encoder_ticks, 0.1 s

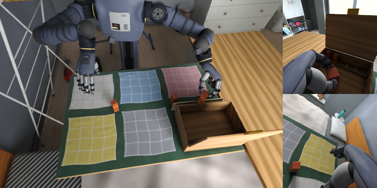R joints 92 22 -70 96 -122 98 -114, 579 -38 230, 0 0 -100, 100 0 0, 96, tips 15 -12 123, 21 106 124, 4 106 125, -13 107 122, -28 104 102. L joints 17 69 1 114 38 -77 90, 558 479 185, 55 -20 -81, -49 -86 -13, 25, tips 15 -27 124, 23 -68 125, 6 -67 125, -10 -43 55, -22 -42 51. Torso joints 578. Base. Camera 1029 220 799, -57 -5 -82, -10 100 0
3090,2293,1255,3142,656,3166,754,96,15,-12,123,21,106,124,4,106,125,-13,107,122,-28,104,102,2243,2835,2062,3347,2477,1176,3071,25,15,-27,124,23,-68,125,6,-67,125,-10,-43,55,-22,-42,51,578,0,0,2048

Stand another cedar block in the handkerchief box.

3091,2293,1256,3142,657,3166,753,96,15,-12,123,21,106,124,4,106,125,-13,107,122,-28,104,102,2415,2764,1919,3269,2371,1098,3106,10,17,-43,120,23,-61,123,6,-59,122,-10,-44,55,-21,-42,51,578,0,0,2048
